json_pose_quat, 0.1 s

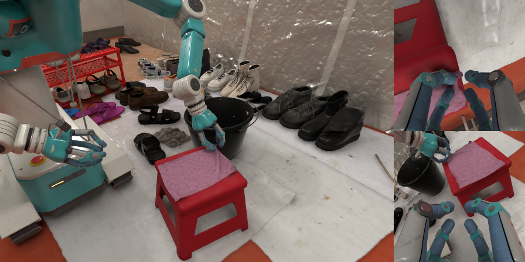R 394 78 337, 26 81 -52, 13 -57 -81, 25, tips 0 -19 123, 19 0 123, 0 19 124, -19 0 123. L 489 418 235, 47 15 -87, -29 96 1, 24, tips 0 19 123, 15 0 122, 0 -19 123, -19 0 123. Camera 942 -55 740, -63 54 -56, 66 75 -2
{"right": {"position": [0.394, 0.078, 0.337], "rotation": [0.466, -0.873, 0.005, -0.145], "gripper": 0.025, "thumb": [0.000, -0.019, 0.123], "index": [0.019, 0.000, 0.123], "middle": [0.000, 0.019, 0.124], "ring": [-0.019, 0.000, 0.123]}, "left": {"position": [0.489, 0.418, 0.235], "rotation": [0.254, -0.142, 0.956, 0.041], "gripper": 0.024, "thumb": [0.000, 0.019, 0.123], "index": [0.015, 0.000, 0.122], "middle": [0.000, -0.019, 0.123], "ring": [-0.019, 0.000, 0.123]}}

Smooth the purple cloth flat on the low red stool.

{"right": {"position": [0.395, 0.078, 0.337], "gripper": 0.024, "middle": [0.000, 0.020, 0.124]}, "left": {"position": [0.485, 0.420, 0.240], "rotation": [0.252, -0.142, 0.956, 0.042], "gripper": 0.025, "index": [0.023, 0.000, 0.125], "ring": [-0.019, 0.000, 0.122]}}
